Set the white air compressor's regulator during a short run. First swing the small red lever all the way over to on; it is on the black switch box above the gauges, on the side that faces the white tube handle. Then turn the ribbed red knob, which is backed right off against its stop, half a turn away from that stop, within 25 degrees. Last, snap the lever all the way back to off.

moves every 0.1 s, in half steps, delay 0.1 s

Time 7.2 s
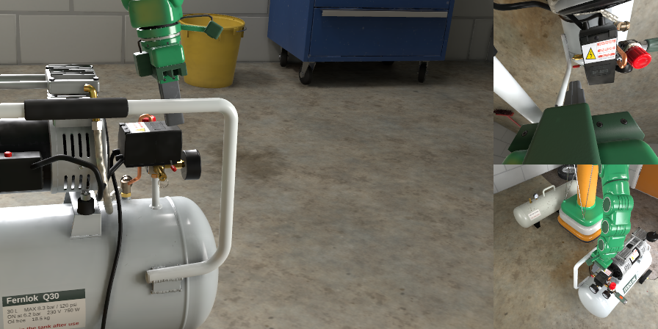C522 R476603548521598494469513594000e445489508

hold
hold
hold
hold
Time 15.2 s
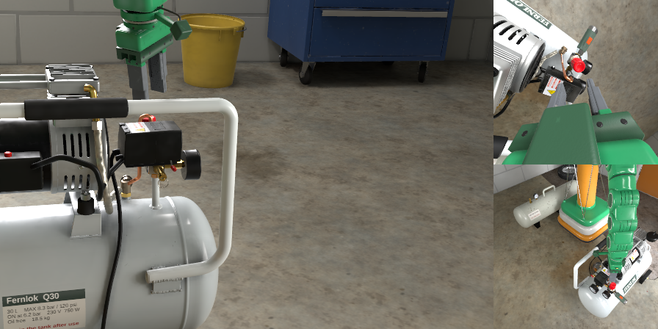C522 R462599569508598520552479583042e440483510

R492556528510518506500
R502554514
R503544510
R503532505
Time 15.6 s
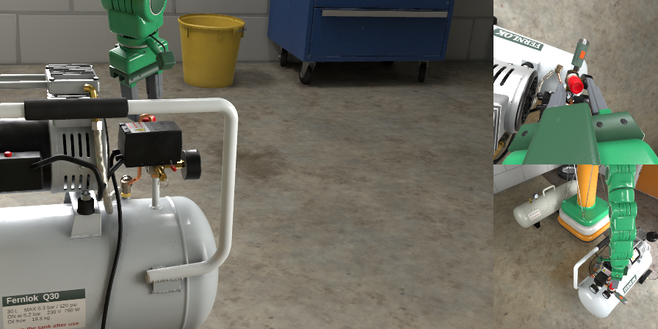C522 R459609575506597525565477573042e438498511

R504526503
R503514501
R499504498500500500500
R499500498
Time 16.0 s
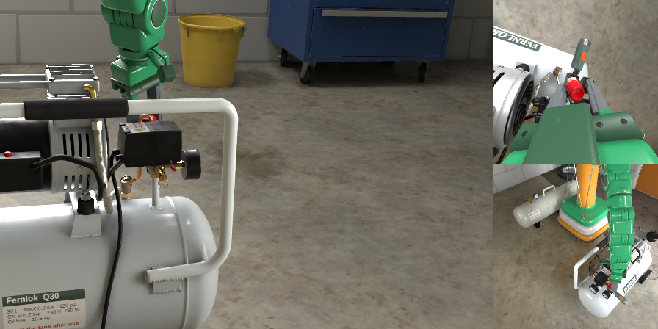C522 R460614576506597525564477573042e437505510

hold
hold
hold
hold
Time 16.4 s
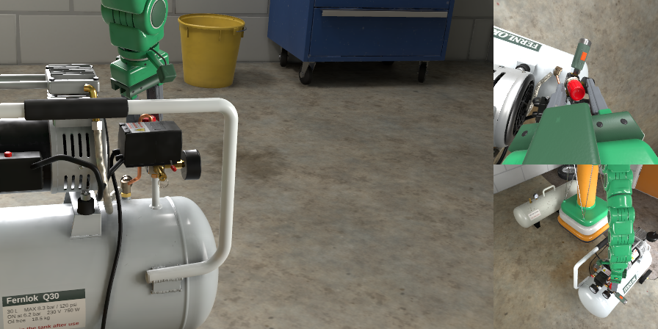C522 R460614576506597525564477573042e437505510

hold
hold
hold
hold
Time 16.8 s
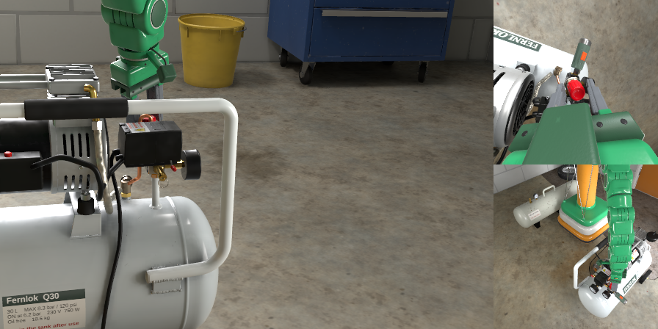C522 R460614576506597525564477573042e437505510

hold
hold
hold
hold
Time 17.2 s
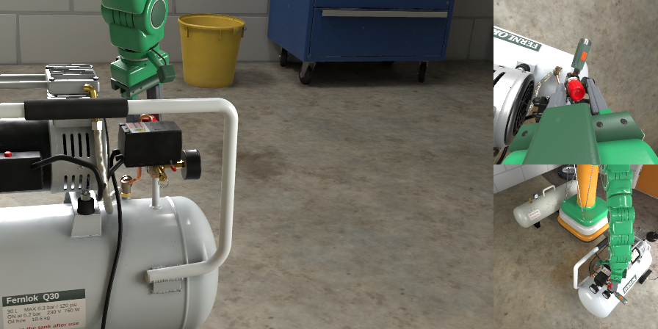C522 R460614576506597525564477573042e437505510

hold
hold
hold
hold
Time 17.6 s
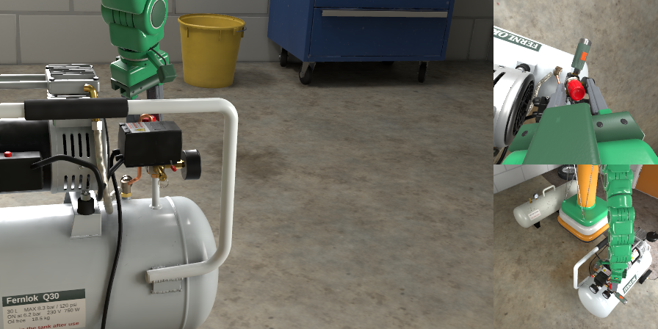C522 R460614576506597525564477573042e437505510

hold
hold
hold
hold
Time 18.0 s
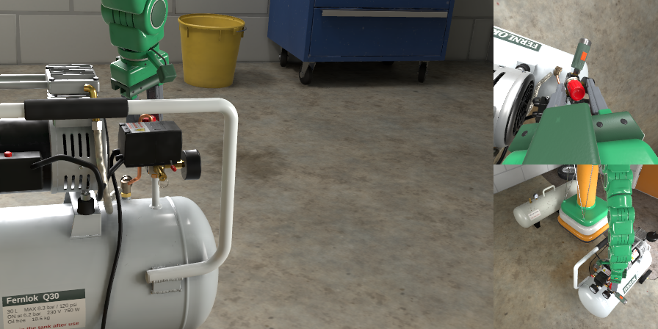C522 R460614576506597525564477573042e437505510

hold
hold
hold
hold
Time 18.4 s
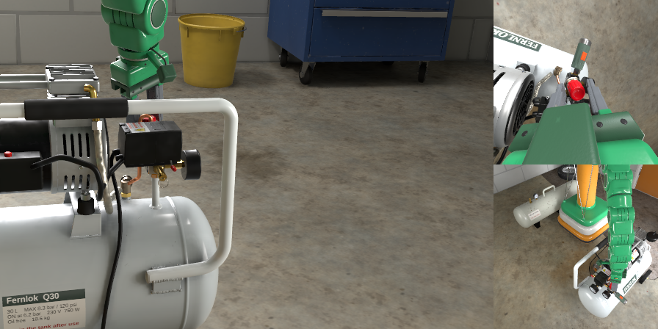C522 R460614575506597525564477573042e437505510

hold
R500500500500500500481
hold
hold
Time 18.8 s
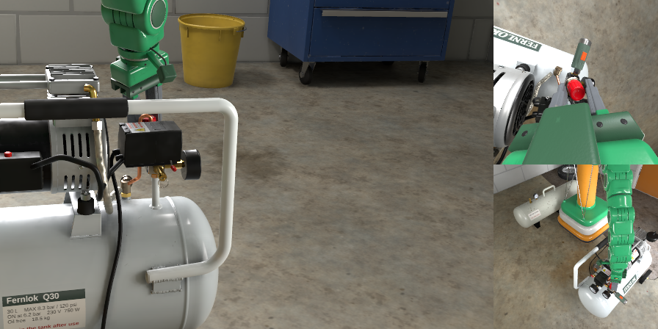C522 R460614576506597525564477573033e437505510

hold
R503498501501506502500
R503498501503526505500
R504498503505546511500
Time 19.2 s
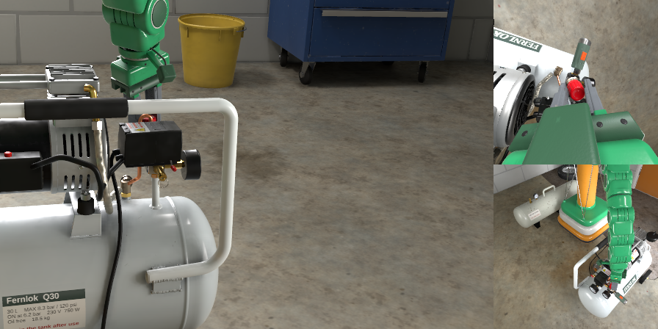C522 R460614576505597525568478570033e437506510

R505498502505564515500
R505498502507574519500e491504500
R505498502507578519500e497502499
R507500501504576518500e504502498
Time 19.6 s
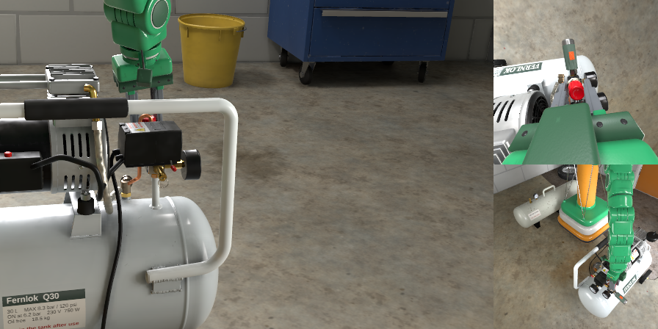C522 R460613576505596526595487528032e435506510

R504500500503568516490e500504500
R504500500504554513500e499502498
R503500501503530507500e502502499
hold
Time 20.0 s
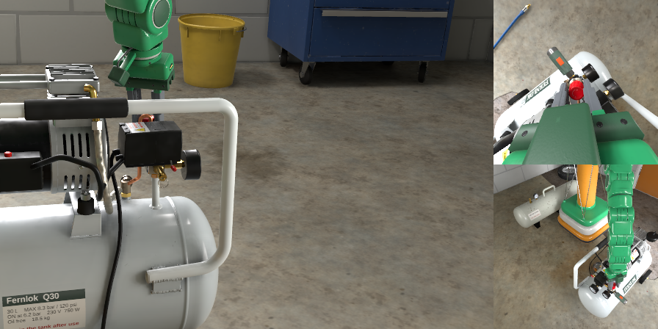C522 R461613576506597525599498483030e435507510

hold
hold
hold
hold
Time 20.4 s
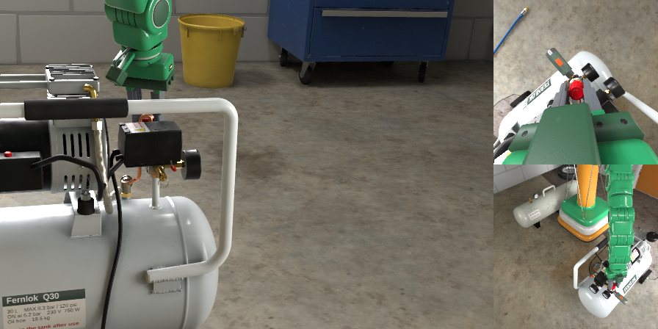C522 R461613576506597525598498481030e435507510

R502500499500498500511
hold
hold
hold
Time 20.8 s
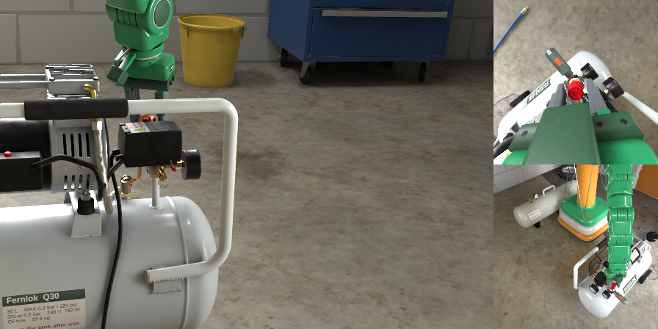C522 R462613576506597525598498482041e436507510

R498500501499490498500
R496500502498468492500
R498500501498448486500
R497500499496432482500
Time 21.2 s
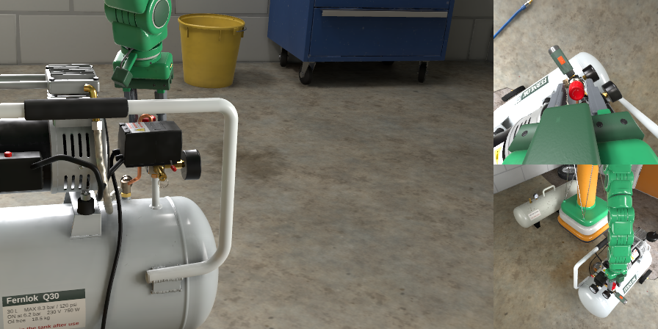C522 R461613576506597525600494498041e436507510

R495500498496424482500
R496500497495422480500
R499500498495428480500
R499500498495438485500
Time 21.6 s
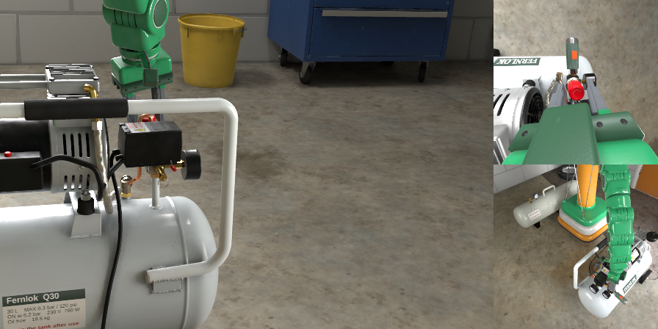C522 R460614576507596526583480553041e439506509

R499500498497454490500
R497500499500478496500
hold
hold
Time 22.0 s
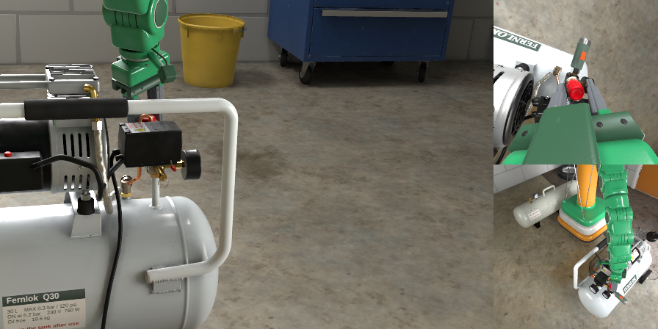C522 R460614576506596526564476573041e441506507

hold
hold
hold
hold
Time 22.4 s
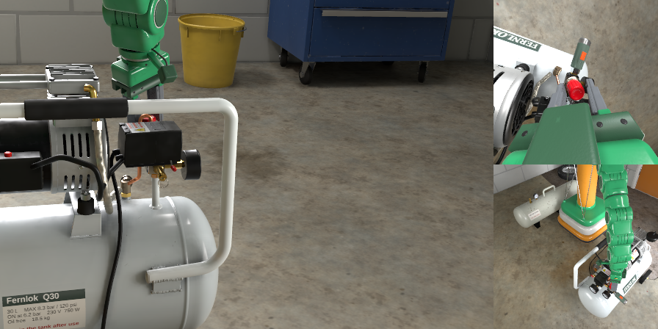C522 R460614576506596526564477573041e441506507

hold
hold
hold
hold
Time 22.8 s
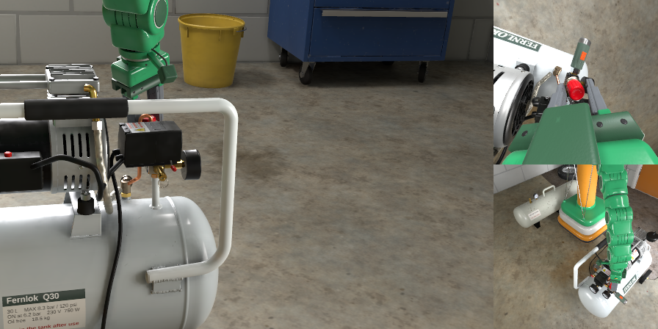C522 R460614576506596526564477573041e441506507

hold
hold
R500498500500500500482
hold
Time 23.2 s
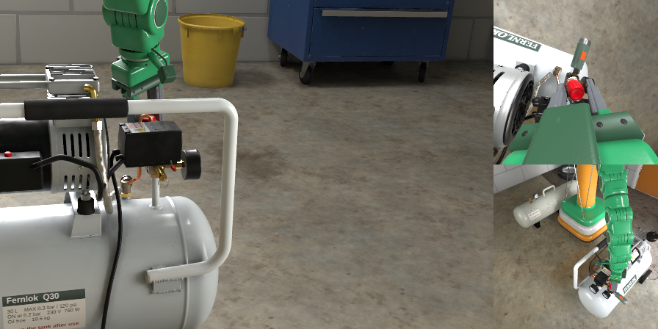C522 R460614576506596526564477573041e441506507

hold
hold
hold
R501498502502516504500
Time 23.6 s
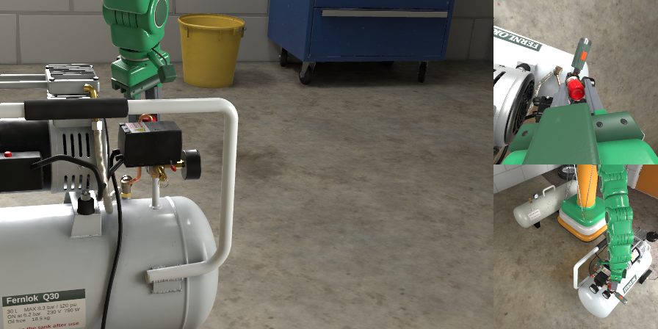C522 R460614575505597525564477573033e441506507

R502498504503538510500
R504498503504558513500
R504498503506572517500
R504498503507578519500
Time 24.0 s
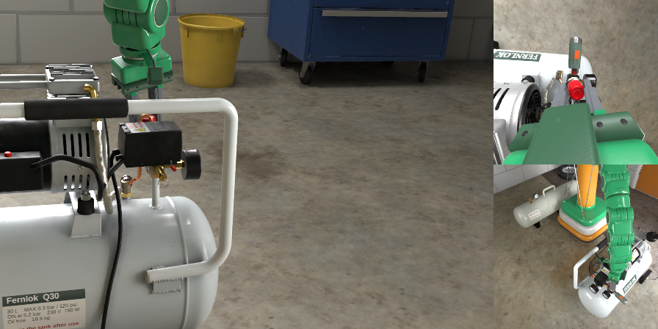C522 R460613576506597525586483548032e440506508

R505498502507580519500
R505500502506572517500
R504500500504560513490
R503500501502538508500
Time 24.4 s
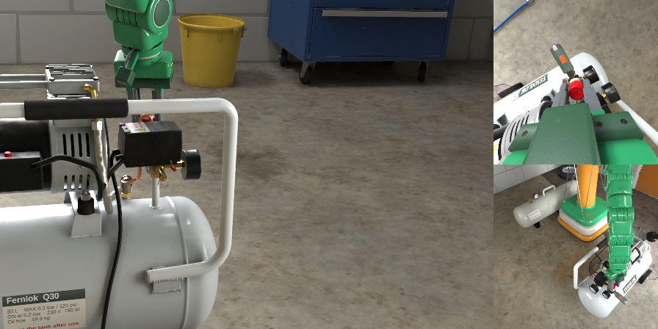C522 R461613576505597525600496493030e437506510

R502502499502514504500
R500502500
hold
R500502500500500500500
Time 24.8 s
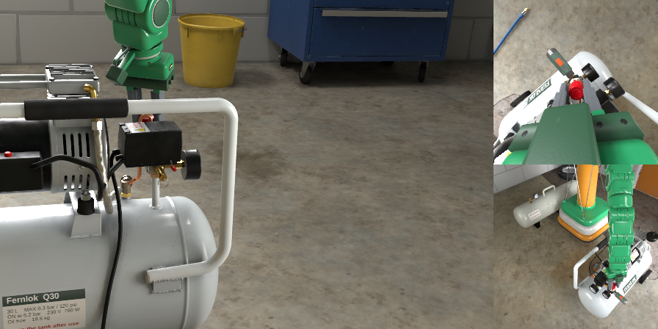C522 R461613576506597525598499481029e435507510

hold
hold
hold
R500502500500498500512
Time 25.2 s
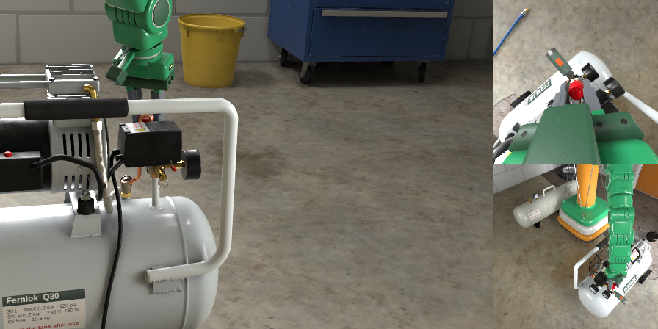C522 R461613576506597525598499481029e435507510

hold
hold
hold
R498500501499490498500
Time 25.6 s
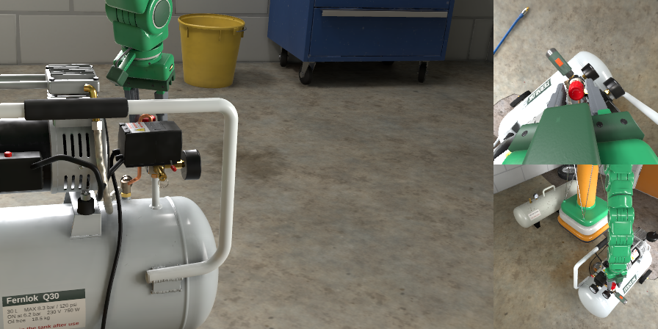C522 R461613576506597525598499482041e435507510

R498498501498468492500
R497500499498446486500
R499500498496432482500
R496498500495426480500
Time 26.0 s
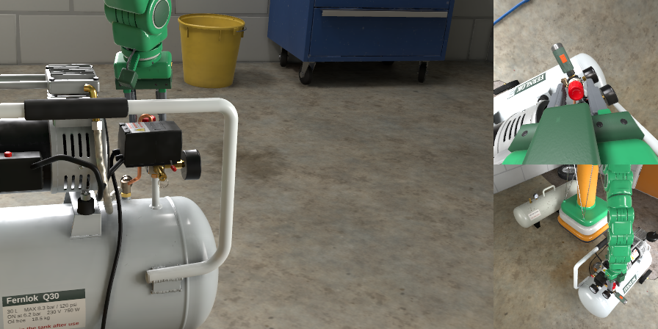C522 R461614576506596526599491511041e437506510

R496498497495424480500
R496500497494428483500
R497500499495436485500
R497500499497454488500
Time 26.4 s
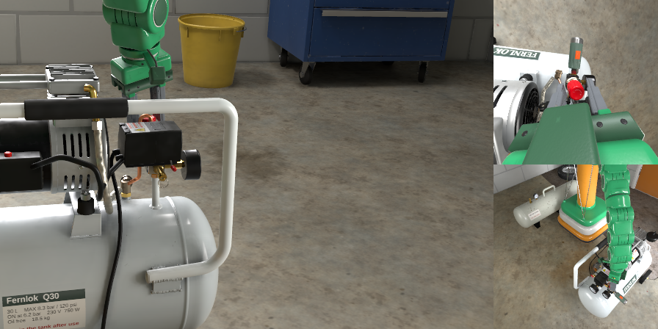C522 R460613576506597525575479562041e440506508

R499500498500478496500
hold
R502500499500500500500
hold
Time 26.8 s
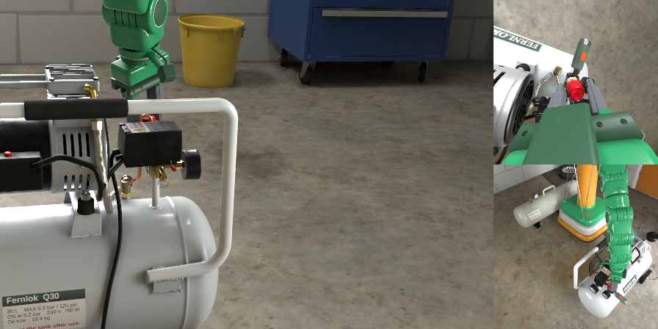C522 R460613576506596526564477573041e441506507

hold
hold
hold
hold
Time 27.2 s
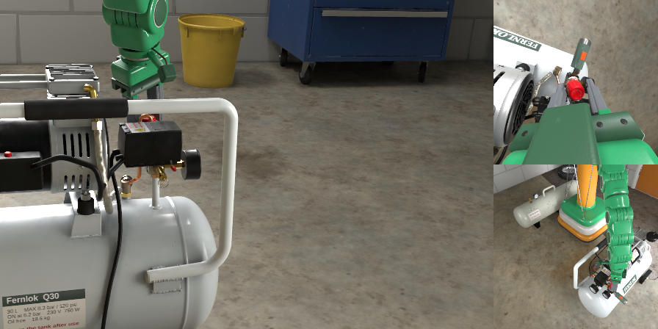C522 R460614576506597525564477573041e441506507

hold
hold
hold
hold
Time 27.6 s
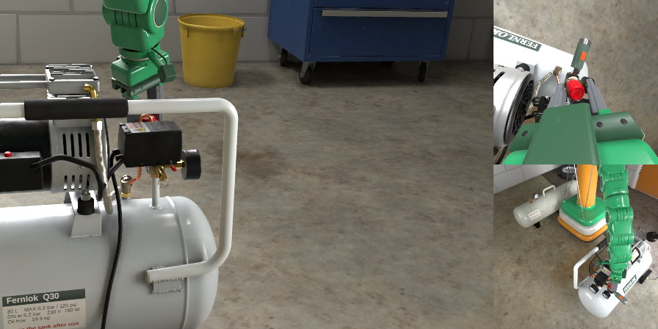C522 R460614576506597525564477573041e441506507

hold
hold
hold
R500500500500500500482
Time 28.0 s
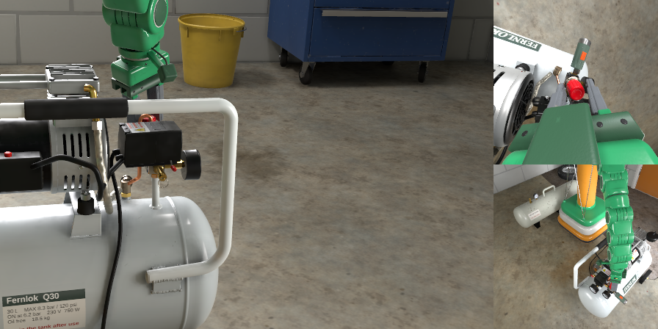C522 R460614576506597525564477573041e441506507

hold
hold
R501498502
R501498502502514504500
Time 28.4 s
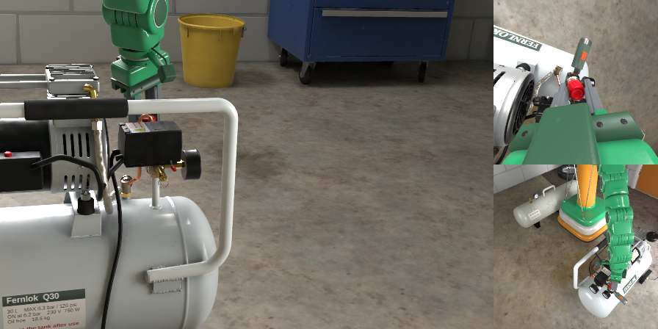C522 R460614575506597525564477573033e441506507

R502498504504536509500
R504498503506556513500
R504498503506570517500
R504498503505580520500
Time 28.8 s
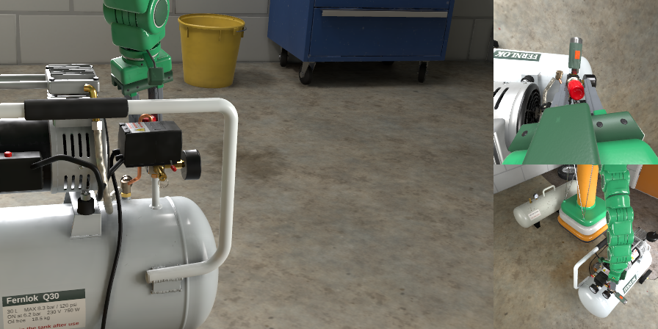C522 R460613576505597525585482549032e440506508

R504500503505582520500
R504498503505574520490
R504500503506566517500
R503500501505546511500
